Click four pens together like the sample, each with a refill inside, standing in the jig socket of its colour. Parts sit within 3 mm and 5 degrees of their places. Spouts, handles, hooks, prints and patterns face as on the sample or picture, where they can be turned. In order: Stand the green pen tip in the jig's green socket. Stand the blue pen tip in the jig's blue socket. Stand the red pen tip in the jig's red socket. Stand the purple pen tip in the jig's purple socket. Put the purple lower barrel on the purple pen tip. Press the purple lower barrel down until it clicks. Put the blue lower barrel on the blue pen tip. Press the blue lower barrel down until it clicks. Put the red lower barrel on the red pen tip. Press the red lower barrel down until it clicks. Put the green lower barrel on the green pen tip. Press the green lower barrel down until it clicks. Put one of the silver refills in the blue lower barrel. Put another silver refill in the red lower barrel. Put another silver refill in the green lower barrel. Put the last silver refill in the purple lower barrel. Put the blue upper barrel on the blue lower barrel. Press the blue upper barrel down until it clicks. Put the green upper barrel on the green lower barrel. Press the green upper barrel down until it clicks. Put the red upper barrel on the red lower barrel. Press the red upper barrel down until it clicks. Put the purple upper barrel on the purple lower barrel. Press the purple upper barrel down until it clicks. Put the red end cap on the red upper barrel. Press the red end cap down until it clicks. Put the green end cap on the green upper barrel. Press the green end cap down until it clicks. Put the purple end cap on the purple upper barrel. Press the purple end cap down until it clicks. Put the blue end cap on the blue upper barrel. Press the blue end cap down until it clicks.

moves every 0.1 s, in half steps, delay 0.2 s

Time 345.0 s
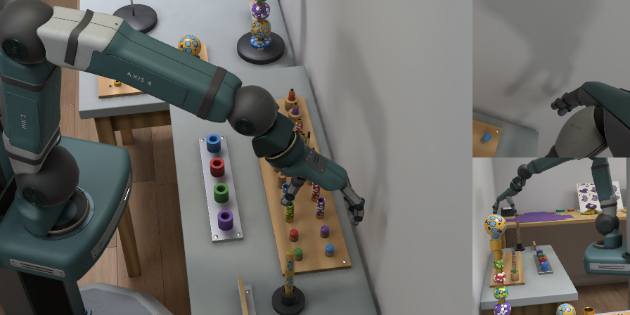C547 R529757459500600499597500474096t515488623i521606624m504606625e418684486

hold
B495500500
B484500500
B469500500
B456500500
B448500500
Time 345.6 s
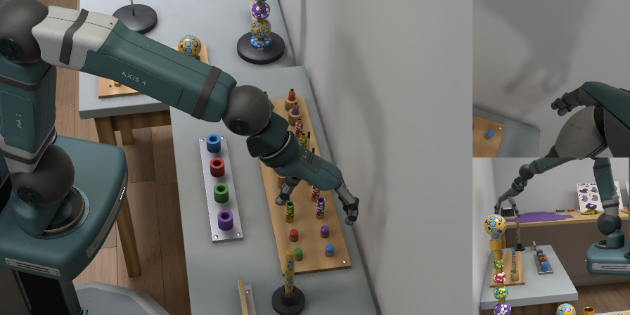C547 R523757460500600500597500474096t515488623i521606624m504606625e411684487

B445500500
B447500500
B454500500
B466500500
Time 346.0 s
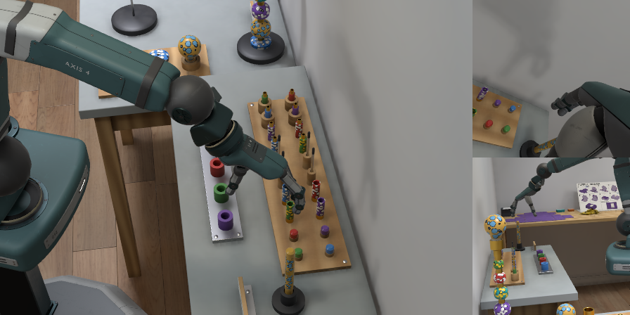C547 R500756467500600499597500474096t515488623i521606624m504606625e388684493

B481500500
hold
hold
hold
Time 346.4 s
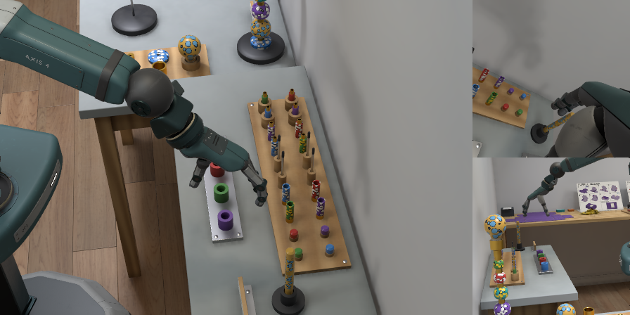C547 R490756469500600499597500474096t515488623i521606624m504606625e379684496

hold
hold
hold
hold
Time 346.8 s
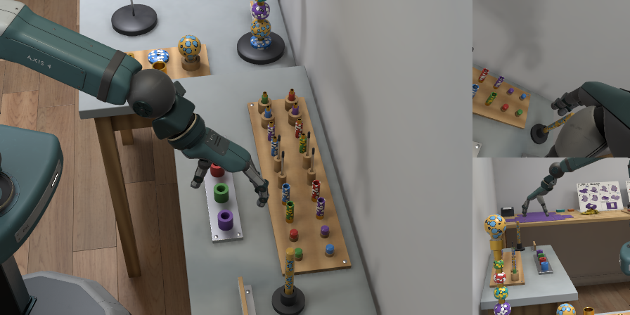C547 R491757469500600499597500474096t515488623i521606624m504606625e379684496

hold
Ri501500500m501500500
Ri502500500
Rm502500500
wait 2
Ri501500500
hold
Rt500504501i500494501m500495500
R501500510500498500500t500511501i500485501m500488500
R503500523502496500500t500512501i500486501m500488500
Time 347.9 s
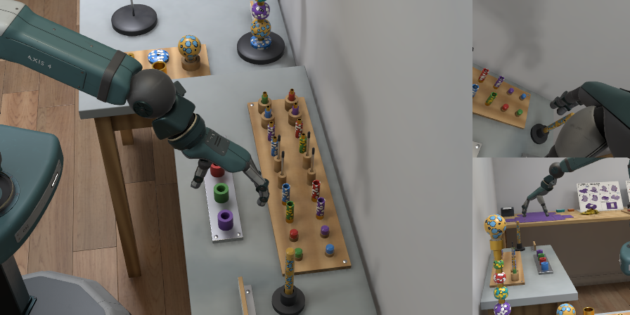C547 R491757469500600499597500474096t515489623i524604625m506605625e379684496

R506502535502494500500t500513500i500489500m500488500
R509504547500490500500t500511500i500489500m500488500
R509504559500486500500t500512500i500489500m500488500
R512506570500484500500t500513500i500489500m500488500
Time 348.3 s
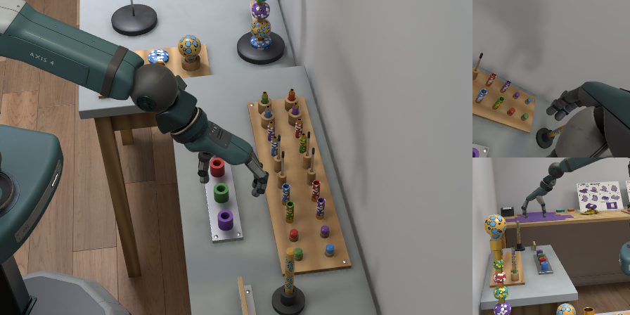C547 R492757476500600500598500479069t515504624i524587626m506590625e379684496

R514508574500484500500t500511500i500488500m500488500
R513508576500484500500t500510500i500488500m500488500
R511508576500484498500t500509500i500494500m500489500
R511510576500484498500t500509500i500495500m500495500
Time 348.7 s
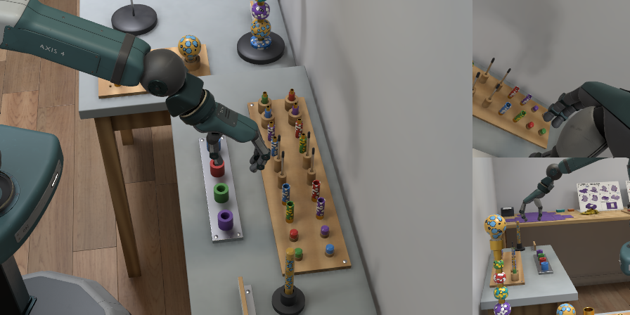C547 R495759491500600500600500491041t515518624i524572626m506574625e380684498

R511512578500484500500t500503500m500496500
R511512578500484500500t500503500
R511512576500484500500t500503499i500497499m500497499
R511512576502484500500t500502500i500500499m501500500
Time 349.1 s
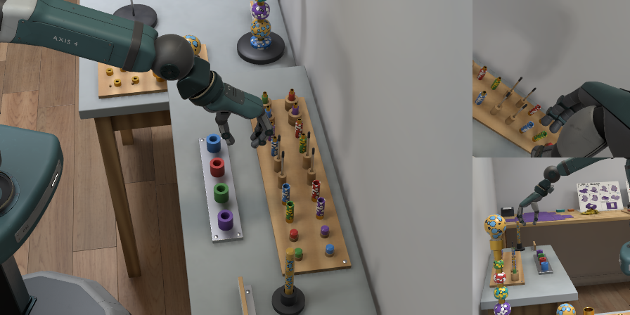C547 R497761507500600500600500504028t515525625i524567626m506568625e383685499

R511514576502486500500i500501500
R511514576502486500500m500501500
R511516576500486500500
R511516576500484500500
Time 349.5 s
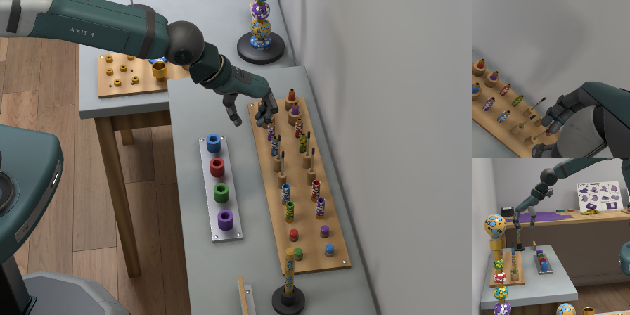C547 R500764523500600500599500515026t515526624i524568625m507567625e388686502

R509516576500486500500
R510516574502486498500
R512518574502488498500
R510520574500488500500
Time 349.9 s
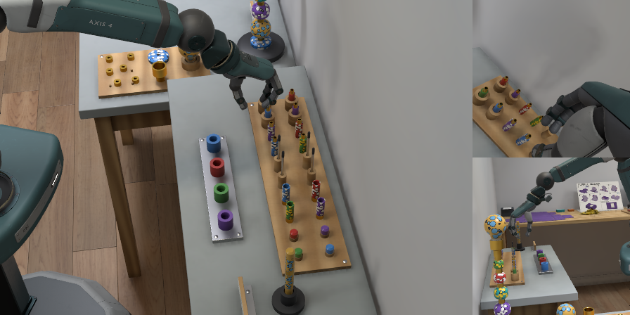C547 R502768539500600500596500526026t515526625i524568626m506568625e394688506

R510522572500488500500
R510522572500488500500
R510526570500488500500
R509528565500490498500
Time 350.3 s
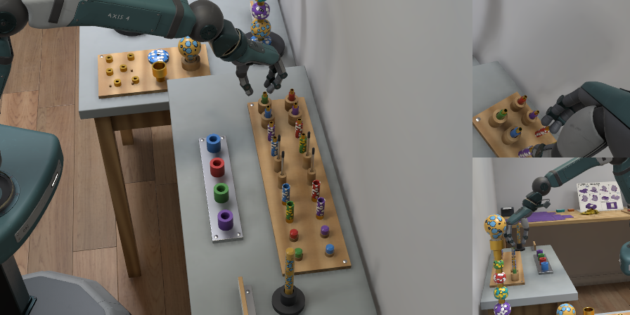C547 R505772554499600500594501535026t515526625i524568626m506568625e401691511

R508530557502492498500
R505530545500494500500
R503526529500496500500
R500522516
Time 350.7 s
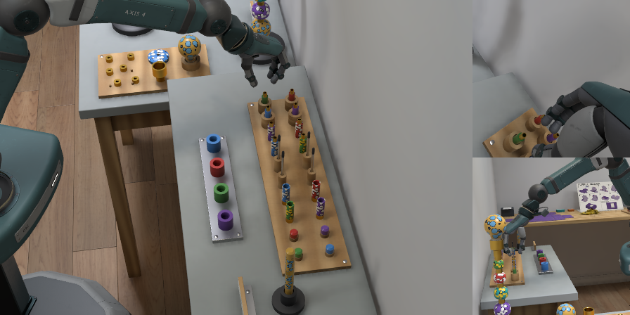C547 R507779566500600500591501542026t515526625i524568626m506568625e407695516

R499512506
R500504502
hold
hold
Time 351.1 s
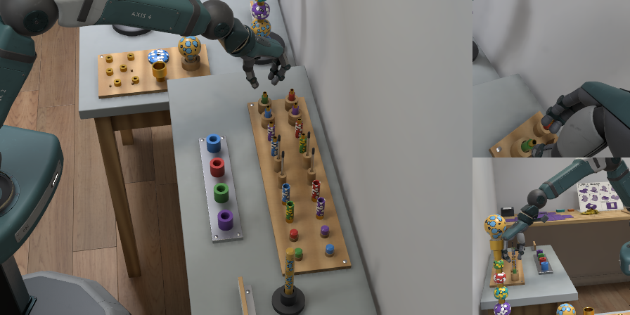C547 R507782568500600500591500542026t515526625i524568626m506568625e409696518

R500510500t500501500i500499500
R498524500m500499500
R498536500i500499500
R498542498i500499500
R500536498
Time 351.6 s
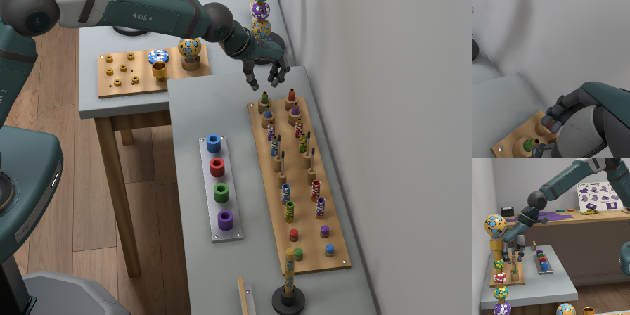C547 R507786568500600500591500542025t515527625i524567626m506567625e410697518

R500526500
R500514500
R500506500
hold
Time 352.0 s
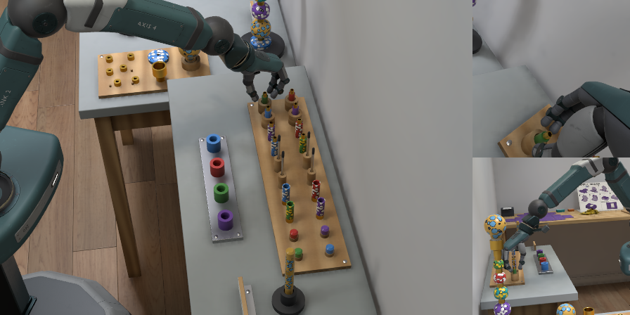C547 R507793568500600500591500542024t515527625i524566625m506567625e412698519

hold
Rm500501500
R500498498t500505499i500498500m500499500
Rt500505500i500495500m500496500
Ri500495500
Rt500503500i500494500m500496500
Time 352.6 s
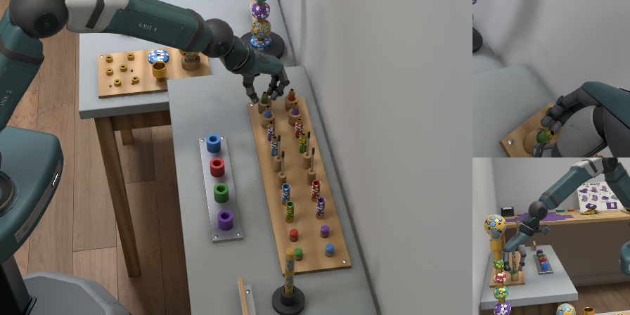C547 R507793568500600500591500542022t515529624i524565626m506566625e412698519

Rt500504500i500494500m500496500
Rt500504500i500494500m500496500
Rt500504500i500494500m500496500
Rt500504500i500494500m500495500
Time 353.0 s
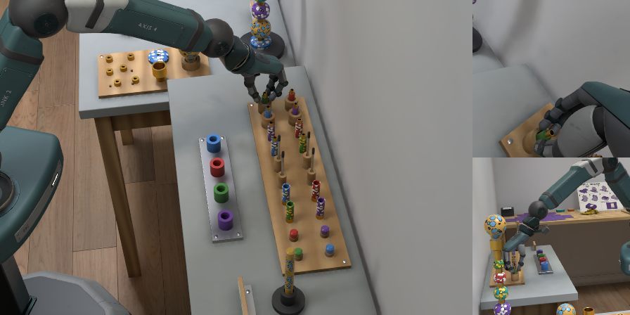C547 R507793568500600500591500542011t515534624i524558626m506561625e412698519

Rt500502499i500498499m500499500
Rt500506498i499497498m500498499
Rt501511496i499496497m500496497
Rt501512496m500495497
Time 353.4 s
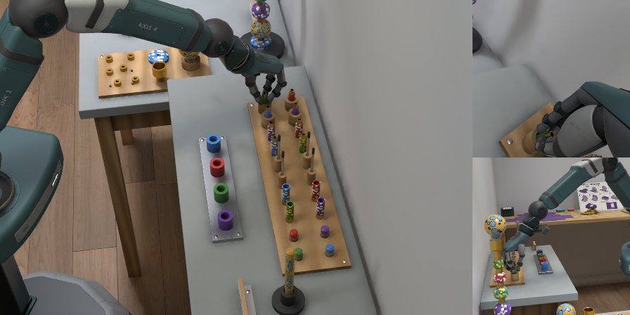C547 R507793568500600500591500542007t515535625i524554626m506559626e412698519

R500496500i499495498m500494497
R500470500
R498444496
R491430477500502500500
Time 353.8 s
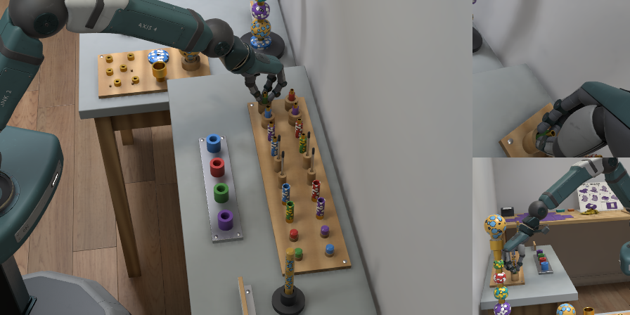C547 R507792568500600500591500542004t516537624i524554625m506559625e411698519

R481430452500506500500
R474444429500510500500
R470462412500514500500
R467476404500516500500
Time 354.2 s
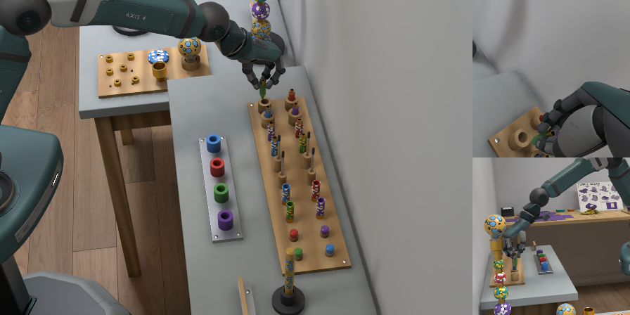C547 R504777561500600500592500539004t516537624i524554625m507559625e402692513

R465486399500516502500
R467494398498518502500
R467500398498518500500
R467506398500520500500
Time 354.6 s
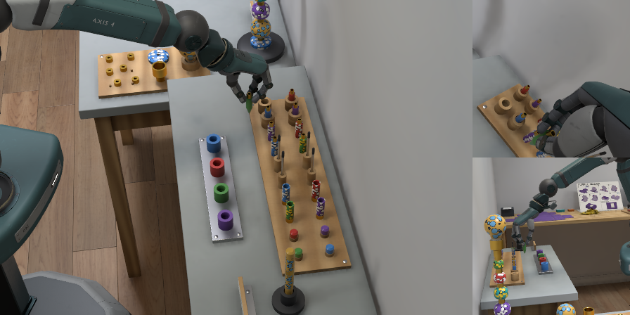C547 R497773540500600500596500528004t516537624i524554625m507559625e390687505

R465512397500520502500
R467522398498520502500
R469530404498520500500
R476540425500516500500
